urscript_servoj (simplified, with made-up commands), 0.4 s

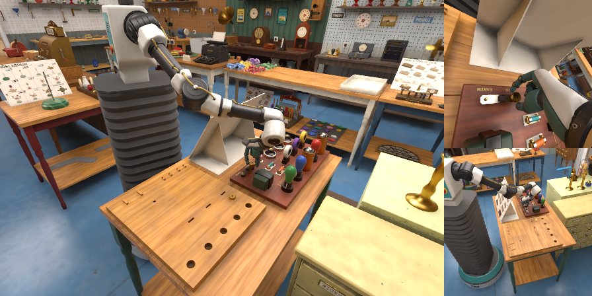R joints 16 50 50 83 -94 -114, 310 -544 31, 0 0 -100, 15 99 0, 6, tips 0 32 124, 30 61 125, 7 45 69, -10 42 62, -22 41 56. Torso joints 445. Base. Camera -219 -1184 597, 43 74 -51, 87 -50 1
servoj([0.2812, 0.8785, 0.8677, 1.4456, -1.6389, -1.9871])
rq_move(240)
set_thumb([0.000, 0.032, 0.124])
set_index([0.030, 0.061, 0.125])
set_middle([0.007, 0.045, 0.069])
set_ring([-0.010, 0.042, 0.062])
set_little([-0.022, 0.041, 0.056])
set_torso([0.445])
set_base([0.000, 0.000, 0.0000])

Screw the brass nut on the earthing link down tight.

rq_move(255)
set_thumb([0.012, 0.043, 0.123])
set_index([0.023, 0.049, 0.121])
set_little([-0.021, 0.041, 0.055])
set_base([0.000, 0.000, 0.0004])
